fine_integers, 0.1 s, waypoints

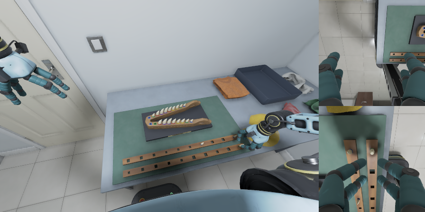R 264 -501 99, 0 7 -100, -100 0 0, 19, tips 19 -18 131, 19 18 131, -19 18 131, -19 -18 131. L 469 300 430, 0 0 -100, 0 -100 0, 112, tips 19 66 131, 19 -66 131, -19 -66 131, -19 66 131. Base. Head -12 52. Camera 126 -17 712, 60 -13 -79, -21 -98 0
26447,-50147,9919,-21898,21864,769,1905,1868,-1756,13082,1857,1769,13072,-1857,1767,13076,-1857,-1775,13114,46870,29997,43005,-31398,1,31,11170,1857,6610,13104,1857,-6610,13103,-1857,-6609,13103,-1857,6614,13101,0,0,0,-2097,9075

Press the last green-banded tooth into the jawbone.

26384,-50194,5340,-21665,21642,1548,1718,1867,-1604,13034,1857,1523,13020,-1857,1521,13023,-1857,-1425,13014,46854,30041,43002,-31404,1,15,11170,1857,6610,13104,1857,-6610,13103,-1857,-6609,13103,-1857,6614,13101,26,-6,-3,-2133,9064
